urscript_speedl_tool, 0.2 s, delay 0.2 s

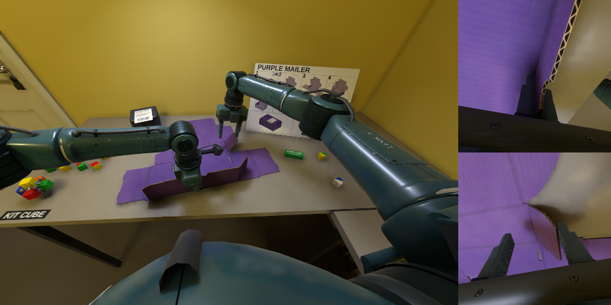R -3 384 515, -14 99 -10, 95 16 25, 60. L -107 427 285, 0 100 1, 24 1 -97, 3. Base. Head -13 43. Camera 444, 0 69 73, 100 0 0

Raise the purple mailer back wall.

speedl(in_tool([0.002, -0.005, 0.001, -0.12, -0.02, 0.01]), a=5) # right
rq_move(232) # right
speedl(in_tool([0.000, 0.000, 0.000, 0.00, 0.00, 0.00]), a=5) # left
rq_move(255) # left
set_base([0.000, 0.000, 0.00])
set_head([0.00, 0.00])
